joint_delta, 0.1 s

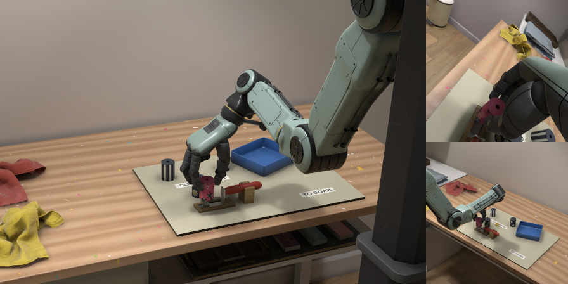R joints 4 23 75 37 -96 -88, 606 87 91, 2 0 -100, 3 100 0, 29, tips 20 32 149, 30 80 150, 8 81 149, -13 51 67. Torso joints 758. Base. Camera -833 725 933, 83 -37 -42, -40 -92 2

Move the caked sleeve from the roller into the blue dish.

R500499508501493505485t502512497i499493498m500496499r500500500 B500500500
